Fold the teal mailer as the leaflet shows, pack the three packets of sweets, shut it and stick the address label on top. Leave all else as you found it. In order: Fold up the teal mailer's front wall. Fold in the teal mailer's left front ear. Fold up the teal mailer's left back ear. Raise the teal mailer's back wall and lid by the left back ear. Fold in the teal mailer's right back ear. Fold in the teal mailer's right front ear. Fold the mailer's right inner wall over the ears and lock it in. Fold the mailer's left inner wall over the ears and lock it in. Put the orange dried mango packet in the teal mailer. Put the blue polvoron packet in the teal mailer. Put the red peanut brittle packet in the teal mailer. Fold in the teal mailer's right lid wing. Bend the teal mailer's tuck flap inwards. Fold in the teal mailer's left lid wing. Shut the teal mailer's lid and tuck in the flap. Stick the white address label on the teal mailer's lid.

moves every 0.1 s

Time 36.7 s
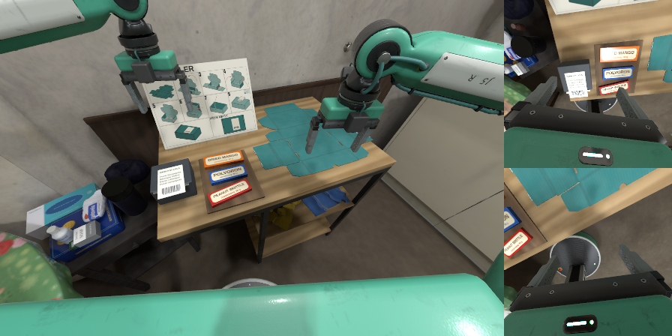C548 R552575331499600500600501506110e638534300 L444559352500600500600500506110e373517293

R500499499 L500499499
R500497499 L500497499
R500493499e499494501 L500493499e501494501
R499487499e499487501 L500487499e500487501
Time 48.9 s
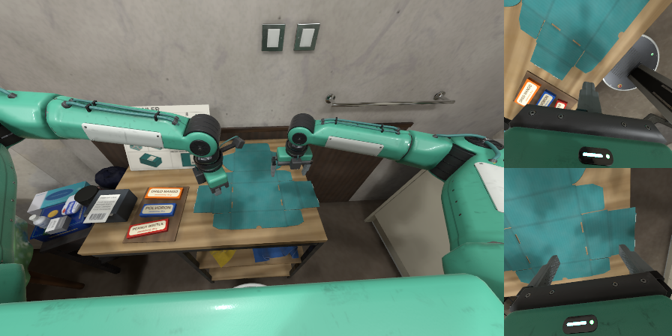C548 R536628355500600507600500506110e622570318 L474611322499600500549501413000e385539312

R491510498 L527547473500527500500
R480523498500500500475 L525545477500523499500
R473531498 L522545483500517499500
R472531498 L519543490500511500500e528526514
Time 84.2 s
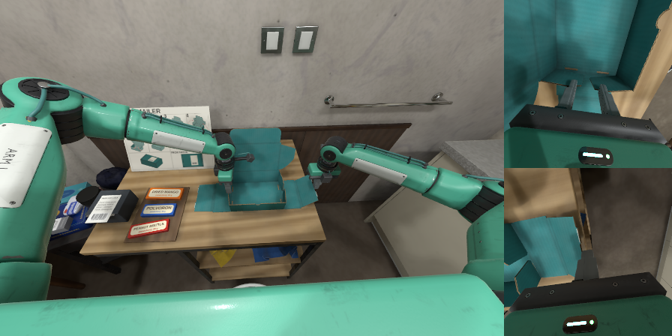C548 R569650357497600500600503505000e639586298 L477645352500600497501496400040e402543323

R483492500499499516500
R484495500499500517500
R489498500500500512500
hold
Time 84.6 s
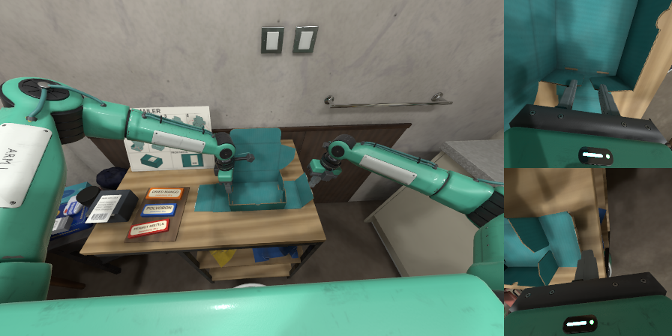C548 R564647357477597499597523505000e642586294 L477645352500600497501497400040e402543323

hold
R498500501
R498500501500500501500
R497499502501500508500 L499515500500500500500
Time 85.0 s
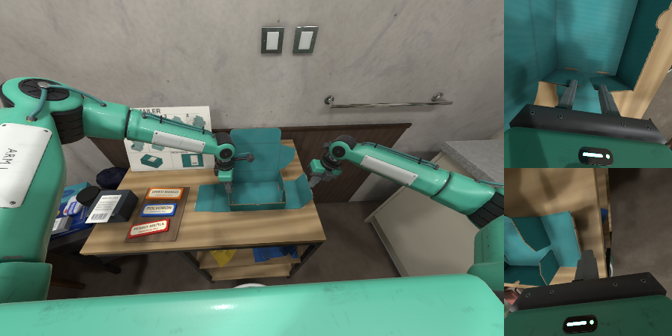C548 R564647357476597499597524506000e642587294 L477645352500600496501496400040e402543323

R494499504502500515500e509499487 L500514501
R488502504502500516500 L501513500
R482507504500499514500
R484517504500499509500 L499514500
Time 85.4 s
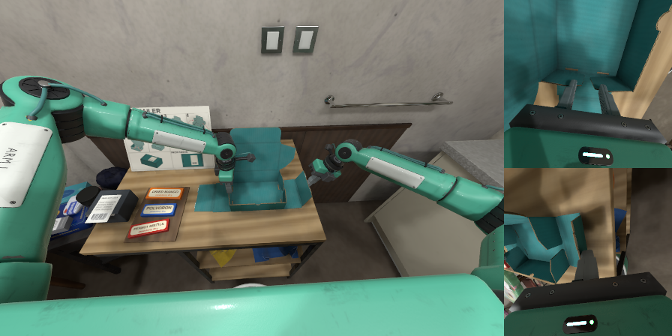C548 R559648358455590500589544507000e644588290 L477645352500600497501497400041e403543323

R490525504500500503500
R492528503501500500500
R493525502502500500500
R492507500505500499500
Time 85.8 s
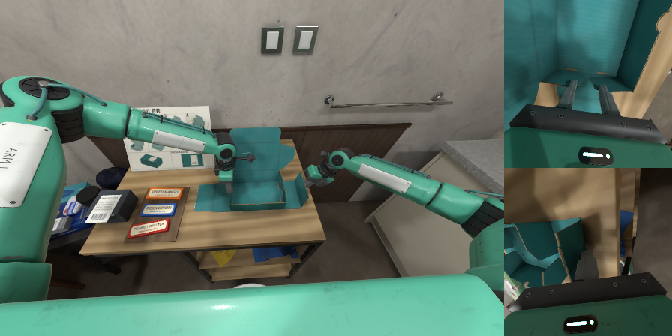C548 R557657360453588501588547507000e641593291 L477645352500600498501498400041e403543323

R490485499508500498500
R484472499511501494500
R477469499512502491500
R469472498512502488500
